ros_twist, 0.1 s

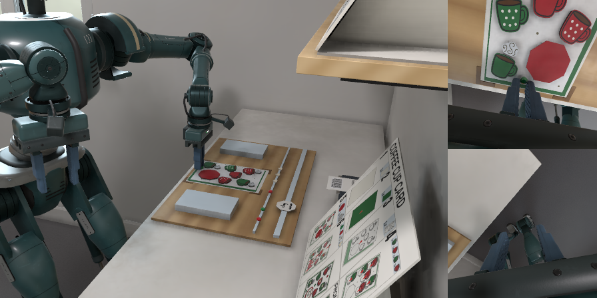R 350 -241 220, -1 0 -100, -34 -94 1, 45. L 285 296 28, 0 -1 -100, 26 -97 1, 11. Base. Camera 952 -687 588, -47 79 -39, 85 52 3

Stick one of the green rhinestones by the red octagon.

right_twist: {linear: {x: 0.000, y: 0.000, z: 0.000}, angular: {x: 0.00, y: 0.00, z: 0.00}}
right_gripper: {position: 0.045}
left_twist: {linear: {x: 0.000, y: 0.000, z: 0.000}, angular: {x: 0.00, y: 0.00, z: 0.00}}
left_gripper: {position: 0.008}
cmd_vel: {linear: {x: 0.000, y: 0.000}, angular: {z: 0.00}}
